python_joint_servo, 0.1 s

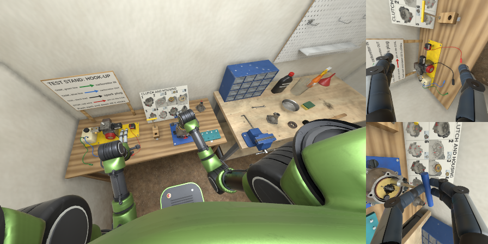R joints -16 3 106 -2 -93 6, 601 -86 1100, 81 14 -57, 56 10 82, 8, tips 0 -12 144, 12 12 146, -12 13 146. L joints 4 -18 136 0 -108 0, 447 247 1147, 76 5 -64, -64 -4 -76, 126, tips 0 75 145, 12 -74 147, -12 -74 147. Torso joints 842. Base. Head -12 58. Camera 100 -14 1834, 52 -11 -85, -21 -98 0
right.servo_j([-0.281, 0.051, 1.845, -0.030, -1.627, 0.099])
right.gripper.move(0.008)
right.move_thumb(0.000, -0.012, 0.144)
right.move_index(0.012, 0.012, 0.146)
right.move_middle(-0.012, 0.013, 0.146)
left.servo_j([0.074, -0.310, 2.376, 0.002, -1.893, -0.005])
left.gripper.move(0.126)
left.move_thumb(0.000, 0.075, 0.145)
left.move_index(0.012, -0.074, 0.147)
left.move_middle(-0.012, -0.074, 0.147)
torso.move(0.842)
base.move(0.000, 0.000, 0.000)
head.move(-0.208, 1.014)

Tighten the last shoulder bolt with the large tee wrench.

right.servo_j([-0.250, 0.051, 1.850, 0.003, -1.639, -0.004])
right.gripper.move(0.000)
right.move_thumb(0.000, 0.012, 0.131)
right.move_index(0.012, -0.008, 0.137)
right.move_middle(-0.012, -0.009, 0.135)
